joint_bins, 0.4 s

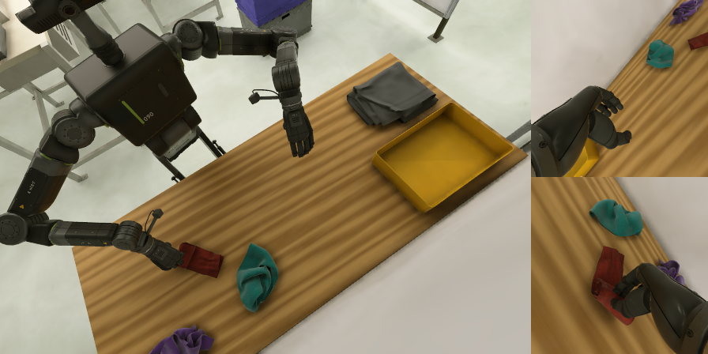R joints 22 72 -50 120 42 -54 41, 363 -313 866, -13 -4 -99, 97 19 -14, 5, tips 16 34 125, 22 55 126, 4 53 125, -13 48 122, -27 49 109. L joints 53 56 -41 114 68 -77 14, 463 227 1069, 0 0 -100, -85 53 0, 45, tips 15 -17 125, 21 -77 125, 4 -77 125, -13 -76 121, -27 -79 109. Torso joints 374. Base. Camera 767 -75 1786, -37 20 -91, 70 70 -14

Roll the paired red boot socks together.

169 92 119 92 173 70 69 0 128 128 128 128 128 128 128 128 128 128 128 128 128 128 128 128 128 128 128 128 128 128 118 128 128 128 128 128 128 128 128 128 128 128 128 128 128 128 128 128 128 128
